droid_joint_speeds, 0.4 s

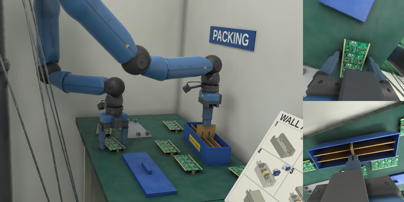R joints -12 39 53 0 -92 18, 644 -99 113, 0 -1 -100, -11 -99 1, 2. L joints -46 -7 100 0 -94 -33, 299 -9 16, 0 0 -100, -98 -20 0, 80. Torso joints 706. Base. Camera 16 -1283 511, 31 92 -24, 95 -31 5

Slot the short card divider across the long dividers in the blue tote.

[0.01, 0.10, -0.41, 0.01, 0.27, -0.01, 1.00, 0.00, 0.00, 0.00, 0.00, 0.00, 0.00, 0.15, 0.000, 0.000, 0.000, 0.000]
